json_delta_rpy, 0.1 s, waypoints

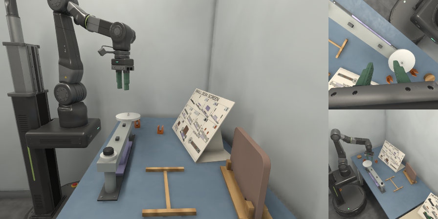R 369 -168 304, 0 0 -100, -66 75 0, 46. Base. Camera 507 -949 405, 6 97 -25, 100 -6 3

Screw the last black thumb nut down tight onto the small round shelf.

{"arm": {"position": {"x": 30.2, "y": 37.6, "z": -19.1}, "rotation": {"roll": 0.0, "pitch": 0.0, "yaw": 11.2}}, "base": {"forward": 0.0, "left": 1.3, "turn_left": 0.0}}
